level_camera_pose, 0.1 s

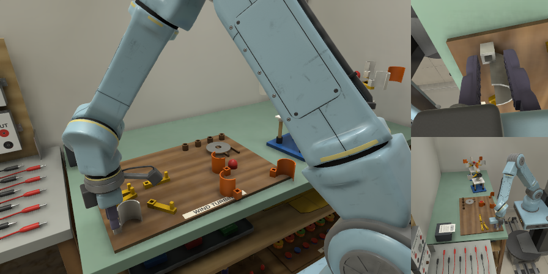R -194 371 417, 0 100 0, -52 0 86, 25. Base. Camera 417, -1 42 91, 100 3 0
R452593354500600500448500586025 B500500500

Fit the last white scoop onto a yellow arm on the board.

R451597354499600500448500586025
